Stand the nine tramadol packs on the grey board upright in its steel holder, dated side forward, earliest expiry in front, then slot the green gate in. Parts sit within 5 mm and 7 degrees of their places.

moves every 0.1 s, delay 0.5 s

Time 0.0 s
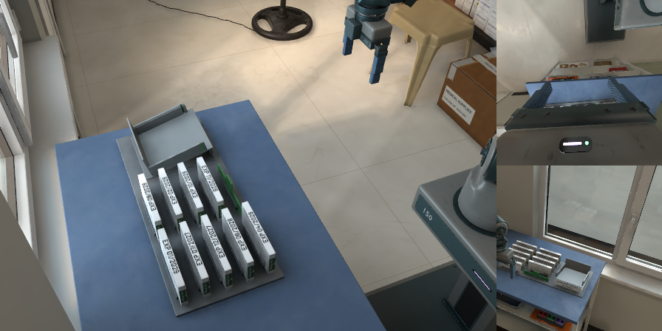C546 R561670491499600499536500407110e647606475

hold
B500500494
B500500479
B500500459
R501500501 B500500446
B500500446
B500500457
B500500476
R499500499 B504500495
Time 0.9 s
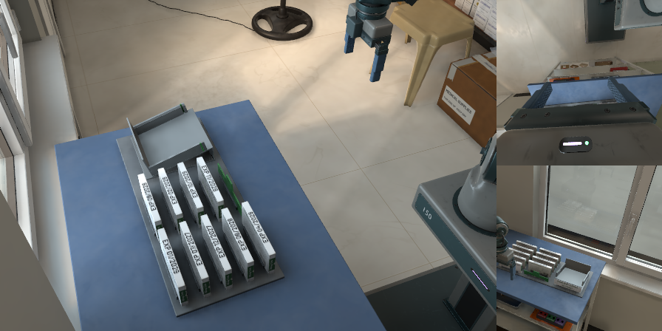C546 R563670496499600499531500405110e649606475

B515500509
B530501516
B543501520
B553501523
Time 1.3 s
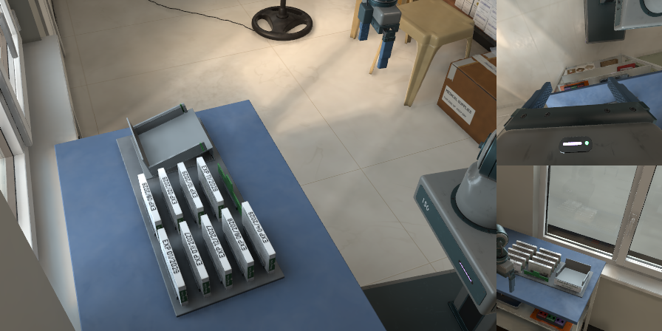C546 R571670507499600499518499402110e653606475

R499500499 B559501524
B561502526
B559501525
B552501522
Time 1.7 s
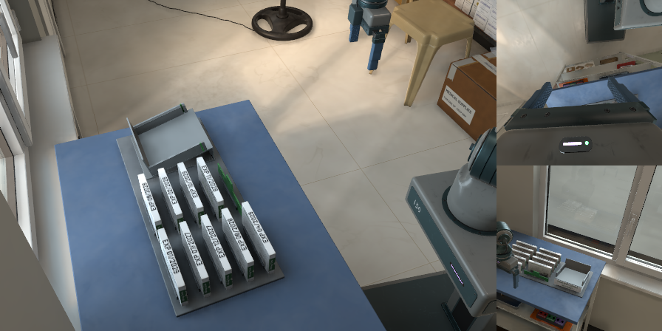C546 R558670502499600499522499403110e641606473

B542501517
R502500501 B528501513
B514500505
hold
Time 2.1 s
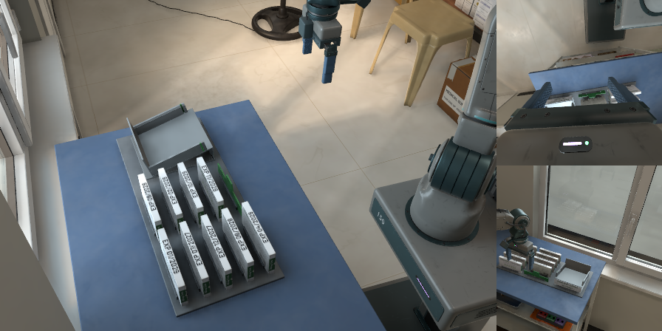C546 R529670488500600499529500404110e614606466

R502499501
hold
hold
hold
